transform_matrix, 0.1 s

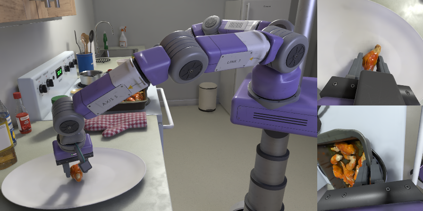R 691 -193 57, 35 20 -91, -79 -46 -41, 10. L 515 539 39, 30 -25 -92, -64 -77 0, 39. Camera 19 975 475, 42 -83 -37, -90 -44 -3
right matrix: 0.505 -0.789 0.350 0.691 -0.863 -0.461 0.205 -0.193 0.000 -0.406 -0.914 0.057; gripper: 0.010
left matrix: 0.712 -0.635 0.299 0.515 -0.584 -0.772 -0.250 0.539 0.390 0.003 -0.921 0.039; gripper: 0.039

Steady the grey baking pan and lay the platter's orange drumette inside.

right matrix: 0.501 -0.791 0.351 0.691 -0.866 -0.457 0.205 -0.192 -0.002 -0.406 -0.914 0.057; gripper: 0.008
left matrix: 0.717 -0.629 0.301 0.518 -0.578 -0.778 -0.247 0.531 0.390 0.003 -0.921 0.075; gripper: 0.037
